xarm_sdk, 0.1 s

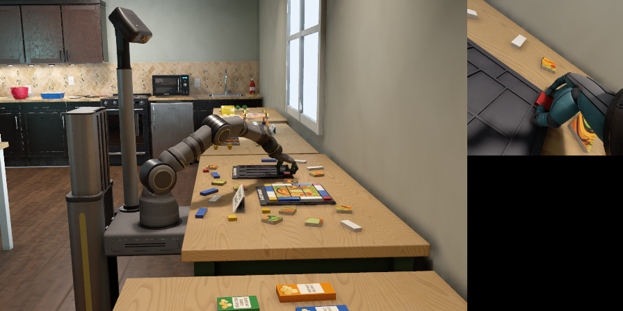R 550 409 12, 1 25 -97, 100 -5 0, 13, tips 14 22 91, 14 58 92, 5 38 53. Base. Camera 252 -1536 476, 4 98 -19, 100 -4 -1
arm.set_servo_cartesian([549.8, 408.7, 11.9, -179.8, -14.2, 86.9])
arm.set_gripper_position(136)
arm.move_thumb(14.3, 22.2, 90.7)
arm.move_index(14.1, 57.6, 91.7)
arm.move_middle(5.4, 37.7, 52.7)
base.move(0.0, 0.0, 0.0)

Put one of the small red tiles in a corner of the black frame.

arm.set_servo_cartesian([549.7, 408.8, 15.1, -179.8, -14.2, 86.9])
arm.set_gripper_position(159)
arm.move_thumb(14.3, 20.2, 90.8)
arm.move_index(14.1, 59.6, 91.7)
arm.move_middle(5.4, 37.8, 52.6)
